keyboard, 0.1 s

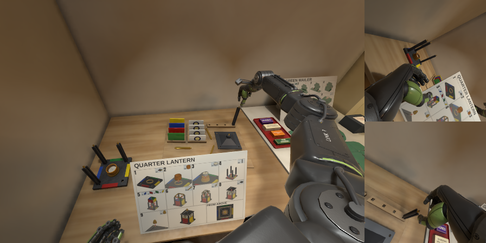R 351 461 697, -1 100 1, 1 -1 100, 19, tips 15 23 124, 15 70 126, 7 44 74, -10 40 66, -21 39 59. L -204 528 95, 62 -8 78, 75 -26 -61, 26, tips 15 -27 124, 21 -67 125, 4 -67 126, -12 -68 122, -27 -70 109. Base. Camera 679, 0 67 75, 100 0 0

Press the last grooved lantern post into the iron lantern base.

L> x1
